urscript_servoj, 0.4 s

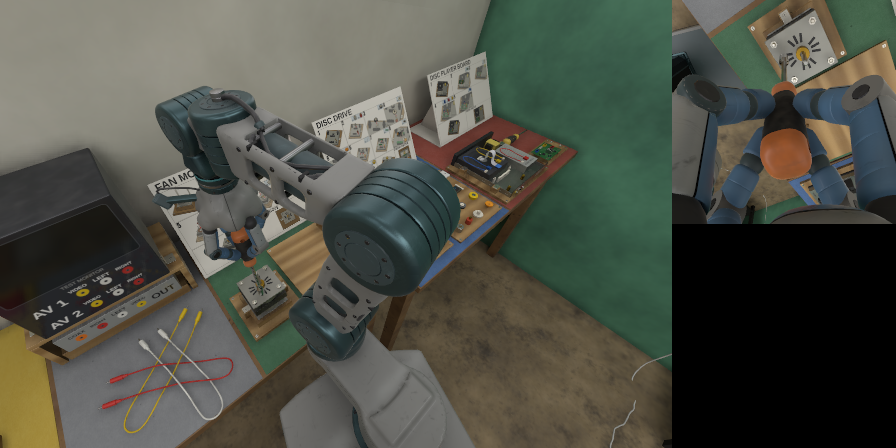R joints -20 -11 -22 118 1 84 88, 406 171 1103, 0 0 -100, 54 -84 0, 27, tips 0 -23 156, 23 0 156, 0 23 157, -20 0 156. Torso joints 592. Base. Camera 13 134 1562, 62 -24 -75, -37 -93 0
servoj([-0.3501, -0.1970, -0.3866, 2.0670, 0.0137, 1.4654, 1.5377])
rq_move(212)
set_thumb([0.000, -0.023, 0.156])
set_index([0.023, 0.000, 0.156])
set_middle([0.000, 0.023, 0.157])
set_ring([-0.020, 0.000, 0.156])
set_torso([0.592])
set_base([0.000, 0.000, 0.0000])

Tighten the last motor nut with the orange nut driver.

servoj([-0.1572, -0.4286, -0.3606, 2.0447, -0.0102, 1.4575, 0.6629])
rq_move(235)
set_thumb([0.000, -0.004, 0.146])
set_index([-0.010, 0.001, 0.135])
set_middle([0.002, -0.011, 0.135])
set_ring([0.009, 0.001, 0.138])
